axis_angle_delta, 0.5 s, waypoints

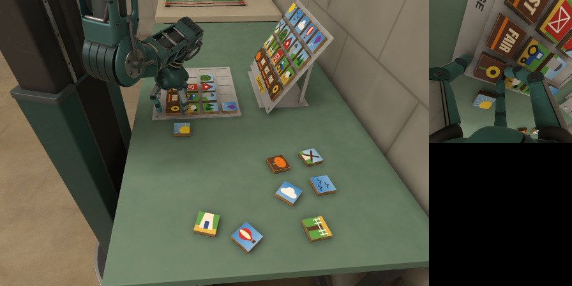R 82 185 849, 11 11 -99, 95 28 13, 51, tips 0 -66 153, 15 8 152, -16 9 152. Base. Camera 338 -499 1378, -14 71 -69, 98 21 1

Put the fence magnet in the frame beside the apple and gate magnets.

position: 0.8 -0.1 2.5; rotation: 0.99 -0.08 0.11 4.7; gripper: 5.1; thumb: 0.0 0.0 0.0; index: 0.0 0.0 0.0; middle: 0.0 0.1 0.1
